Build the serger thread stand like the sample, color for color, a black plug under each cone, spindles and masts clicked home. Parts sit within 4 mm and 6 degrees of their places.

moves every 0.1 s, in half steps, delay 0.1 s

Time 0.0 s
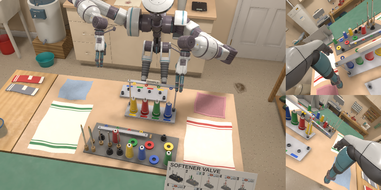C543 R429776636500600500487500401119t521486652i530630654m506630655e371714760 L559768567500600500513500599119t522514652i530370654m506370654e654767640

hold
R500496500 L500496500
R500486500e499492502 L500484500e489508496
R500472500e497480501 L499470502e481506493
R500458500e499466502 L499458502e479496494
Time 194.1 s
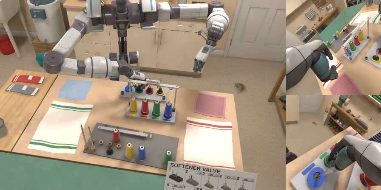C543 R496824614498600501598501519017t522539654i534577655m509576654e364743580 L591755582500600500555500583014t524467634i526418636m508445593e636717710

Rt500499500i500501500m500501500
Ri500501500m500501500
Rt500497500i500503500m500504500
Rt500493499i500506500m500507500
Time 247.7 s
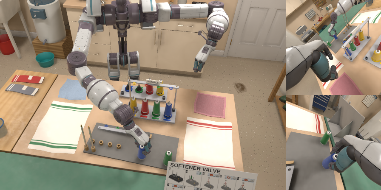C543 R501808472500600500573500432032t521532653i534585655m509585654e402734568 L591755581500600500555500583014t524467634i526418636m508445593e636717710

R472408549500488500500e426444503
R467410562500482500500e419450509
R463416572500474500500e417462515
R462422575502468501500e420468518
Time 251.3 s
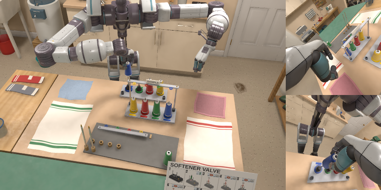C543 R476776618500600499549501587032t521532653i534585655m509585654e356729581 L591755582500600500555500583014t524467634i526418636m508445593e636717710

R500500500
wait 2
R499502497502500501500
R497504497503500503500
R497508497
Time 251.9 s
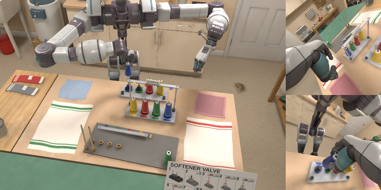C543 R476776618500600500549500587032t521532653i534585655m509585654e356729581 L591755582500600500555500583014t524467634i526418636m508445593e636717710

R499510497
R501520498
R500536500
R500566500e498530506
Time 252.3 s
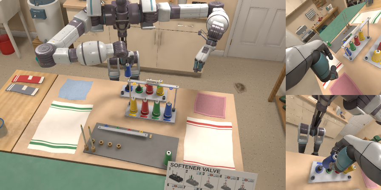C543 R476779617498600501549500587032t521532653i534585655m509585654e357730581 L591755582500600500555500583014t524467634i526418636m508445593e636717710

R500590500e499542508
R500596500e499546508
R499588502
R500564500
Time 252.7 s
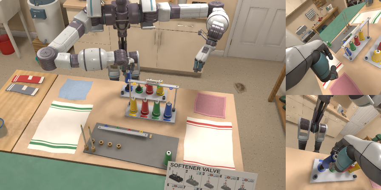C543 R476796617498600501549500587032t521532653i534585655m509585654e357739582 L591755582500600500555500583014t524467634i526418636m508445593e636717710

R500544500
R500530500
R499526502
R500514500
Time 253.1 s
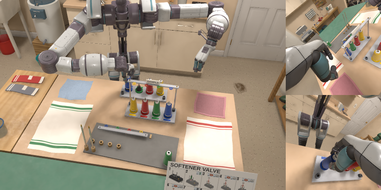C543 R476807617498600501549500587032t521532653i534585655m509585654e357746584 L591755582500600500555500583014t524467634i526418636m508445593e636717710

hold
hold
Rt502512497
hold
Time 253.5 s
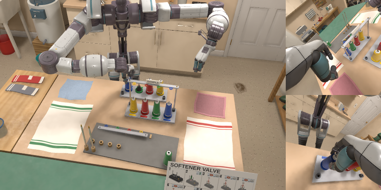C543 R476808617498600501549500587032t521533653i534585655m509585654e357746584 L591755582500600500555500583014t524467634i526418636m508445593e636717710

Lt501503504i500495506m500500505
Lt501515515i501480517m499496526
Lt499533519i503464518m498470550
Lt501540513i506465511m500441552
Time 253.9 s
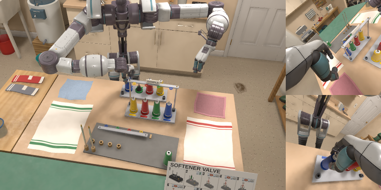C543 R476808617498600501549500587032t522533653i534585655m509585654e357746584 L591755582500600500555500583043t524482648i526396653m507440622e636717710

Lt499532504i507475501m502431533
Lt498516499i506489498m503457510
Li503496499m501477501
Lm500492500
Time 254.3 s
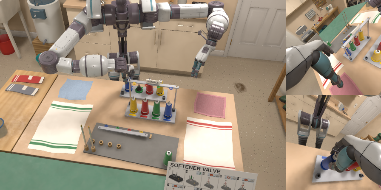C543 R476808617498600501549500587032t522533653i534585655m509585654e357746584 L591755582500600500555500583118t522513652i533374655m509374654e636717710

Lt499501500
hold
R500500500
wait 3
R500500500
